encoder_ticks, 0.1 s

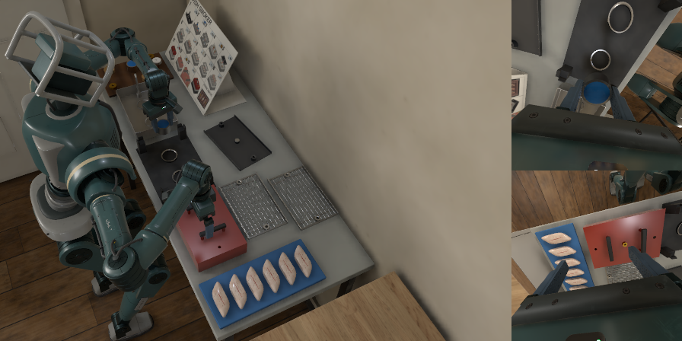R joints 51 102 -35 134 -73 96 -144, 270 -375 1030, 0 0 -100, 0 100 0, 110. L joints 80 35 -79 126 87 -100 12, 329 94 951, 0 1 -100, -98 -20 0, 49. Torso joints 377. Base. Camera -24 -1195 2319, 31 55 -78, 89 -46 3
2628,3209,1647,3567,1215,3145,411,110,2960,2442,1154,3487,3036,912,2187,49,377,0,0,2048

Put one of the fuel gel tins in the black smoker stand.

2628,3210,1646,3567,1216,3144,410,110,2965,2323,1127,3423,3012,923,2196,44,377,0,0,2048
